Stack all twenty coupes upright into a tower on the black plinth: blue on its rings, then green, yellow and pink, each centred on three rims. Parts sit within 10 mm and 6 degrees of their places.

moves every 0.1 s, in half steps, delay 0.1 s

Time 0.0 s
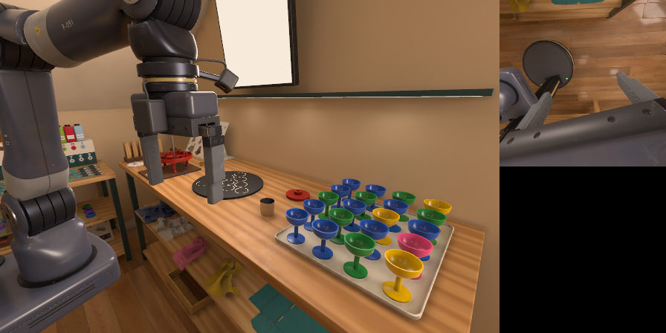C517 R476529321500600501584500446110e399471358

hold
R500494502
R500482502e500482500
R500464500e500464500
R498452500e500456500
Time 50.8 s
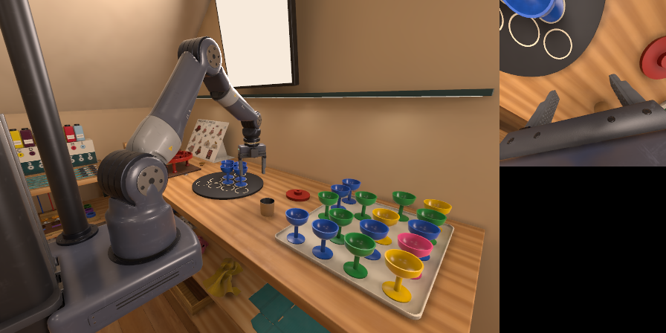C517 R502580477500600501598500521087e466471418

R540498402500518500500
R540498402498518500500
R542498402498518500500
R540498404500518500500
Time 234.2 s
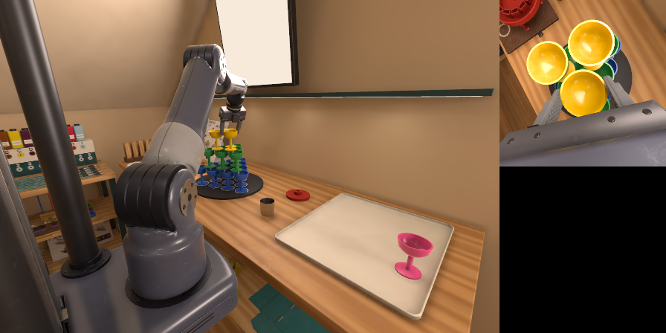C517 R474541515478588542589500546070e471478407

R500500496
hold
hold
hold
R505478492
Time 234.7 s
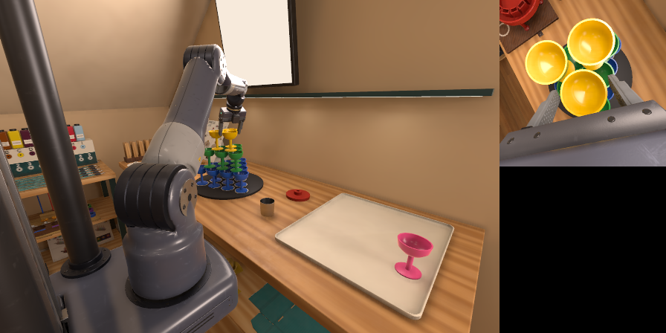C517 R474541515478588542589500546084e471478407

R514462481500502498500
R537470453500504498500
R558492427502506500503
R569506417502508502500
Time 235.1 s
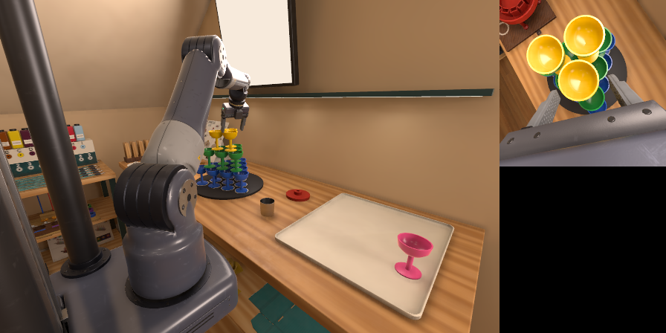C517 R480536508480588542590499544085e472474403

R569516417500508502500
R569522419500510500500
R569522417502512500500
R567522416502512500500
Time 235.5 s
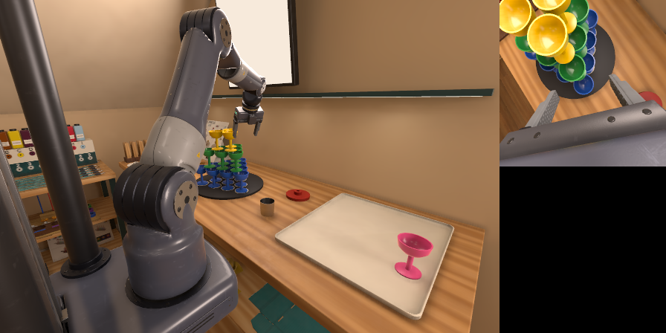C517 R497541488483587545593500536087e477463387

R569524417502512500500
R569524417500512500500
R569524419500514500500
R568524420502514500500
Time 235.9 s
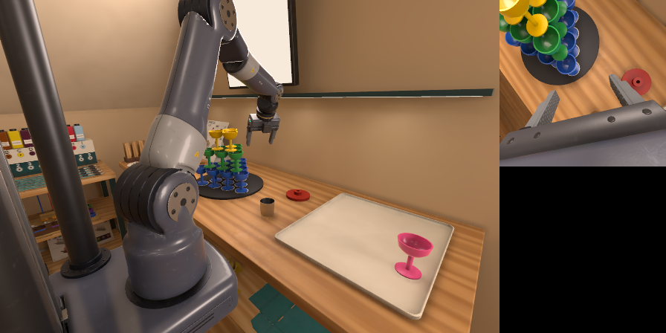C517 R510546473486587548596500529087e479459379

R569524419502514500500
R569522417502514500500
R567524418502514500500
R569524419502516500500
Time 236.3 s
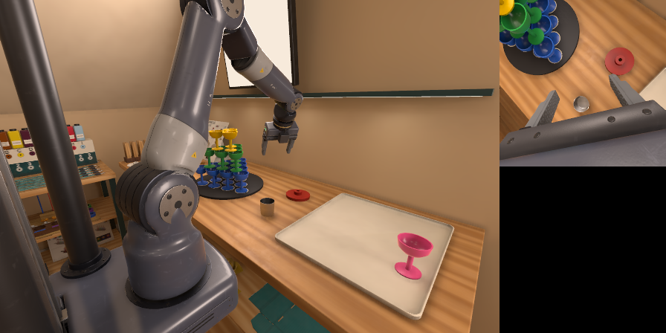C517 R527552453492586551599500517087e484456369

R569524419502516500500
R569524419502516500500
R566524420500516500500
R567526418500516500500
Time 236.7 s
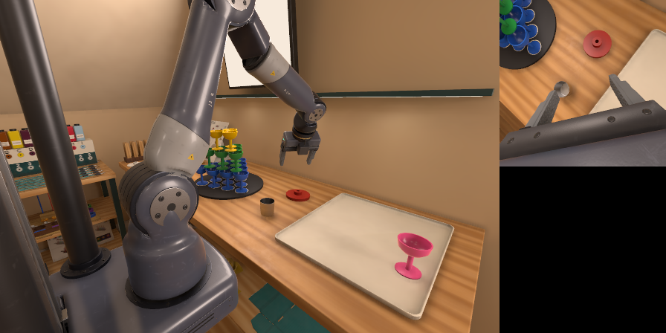C517 R540557437497585553600500506087e488456365

R569524419502514498500
R569524419502514498500
R568524420502516500500
R568526420502516500500
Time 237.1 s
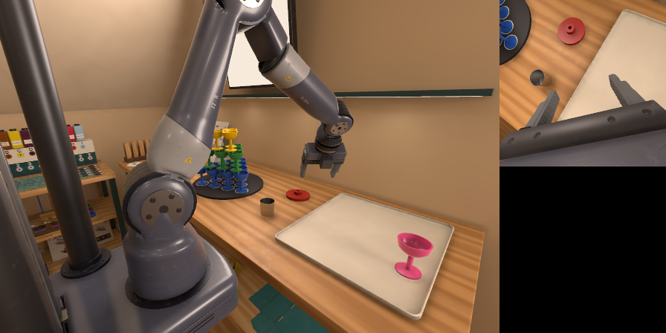C517 R555562420503584554600500495087e494458360

R569524419500514498500
R569524417500514498500
R569524419502514500500
R568524420502512500500
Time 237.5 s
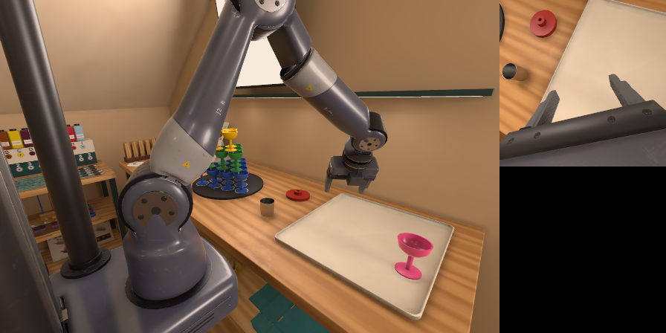C517 R571568402509583555599500484087e503461354

R568524420500512498500
R567524418500512498500
R567524418502510500500
R569524419502510500500
